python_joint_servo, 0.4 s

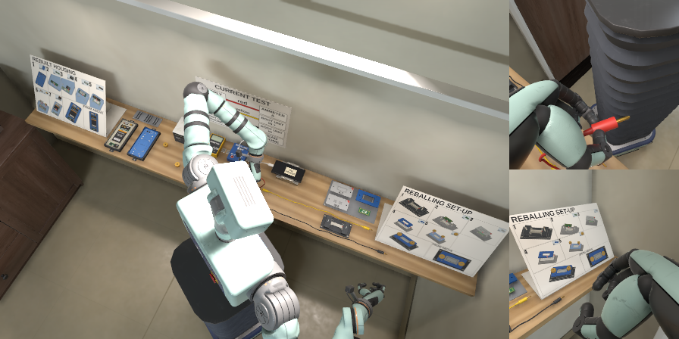R joints -27 58 9 137 50 -51 94, 346 -327 263, 39 57 -72, 85 -52 5, 10, tips 15 23 90, 15 56 92, 5 37 62. L joints 69 84 -100 126 132 -63 -14, 205 256 209, -57 20 -80, -12 94 32, 2, tips 14 -28 90, 16 -46 91, 5 -38 53. Torso joints 442. Base. Camera -143 -327 1592, 27 39 -88, 84 -54 1
right.servo_j([-0.467, 1.008, 0.158, 2.391, 0.871, -0.885, 1.635])
right.gripper.move(0.010)
right.move_thumb(0.015, 0.023, 0.090)
right.move_index(0.015, 0.056, 0.092)
right.move_middle(0.005, 0.037, 0.062)
left.servo_j([1.204, 1.466, -1.744, 2.206, 2.305, -1.091, -0.245])
left.gripper.move(0.002)
left.move_thumb(0.014, -0.028, 0.090)
left.move_index(0.016, -0.046, 0.091)
left.move_middle(0.005, -0.038, 0.053)
torso.move(0.442)
base.move(0.000, 0.000, 0.000)

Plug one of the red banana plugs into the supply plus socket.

right.gripper.move(0.011)
right.move_thumb(0.015, 0.022, 0.091)
left.servo_j([1.183, 1.518, -1.784, 2.246, 2.228, -1.284, -0.389])
left.gripper.move(0.000)
left.move_thumb(0.015, -0.037, 0.086)
left.move_index(0.017, -0.038, 0.087)
base.move(0.000, 0.000, -0.001)
